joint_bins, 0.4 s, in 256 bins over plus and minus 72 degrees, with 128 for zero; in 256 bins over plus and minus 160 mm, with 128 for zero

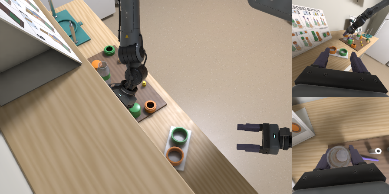R joints 39 65 -84 95 -15 -43 -66, 480 -429 75, 53 -22 -82, -38 -92 0, 55. L joints 30 53 -87 104 8 17 -142, 379 44 181, 33 -92 -21, -94 -34 0, 66. Torso joints 678. Base. Camera 977 -1 1197, -47 -27 -84, -50 86 1

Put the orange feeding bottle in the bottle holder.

130 132 131 143 120 121 130 130 128 128 128 128 128 128 128 179 128 128 128 128
